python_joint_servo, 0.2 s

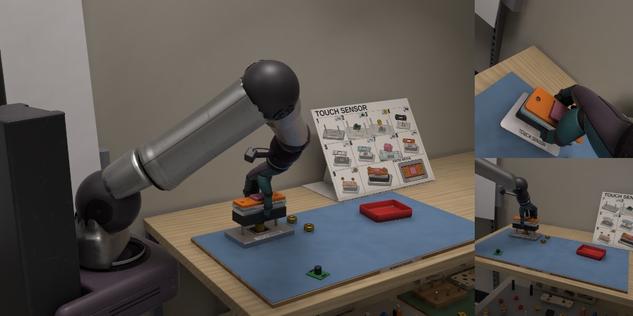R joints 53 55 65 97 -17 45 -70, 530 34 89, 0 0 -100, 26 97 0, 53, tips 18 13 125, 22 82 126, 3 82 128, -12 93 122, -27 91 109. Torso joints 688. Base. Camera -470 -787 571, 72 64 -26, 66 -75 -1
arm.servo_j([0.925, 0.964, 1.132, 1.697, -0.289, 0.780, -1.214])
arm.gripper.move(0.053)
arm.move_thumb(0.018, 0.013, 0.125)
arm.move_index(0.022, 0.082, 0.126)
arm.move_middle(0.003, 0.082, 0.128)
arm.move_ring(-0.012, 0.093, 0.122)
arm.move_little(-0.027, 0.091, 0.109)
torso.move(0.688)
base.move(0.000, 0.000, 0.000)

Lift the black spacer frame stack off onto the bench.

arm.servo_j([0.956, 0.894, 1.190, 1.674, -0.244, 0.859, -1.193])
arm.gripper.move(0.038)
arm.move_thumb(0.019, 0.029, 0.124)
arm.move_index(0.022, 0.074, 0.126)
arm.move_middle(0.004, 0.074, 0.126)
arm.move_little(-0.028, 0.094, 0.107)
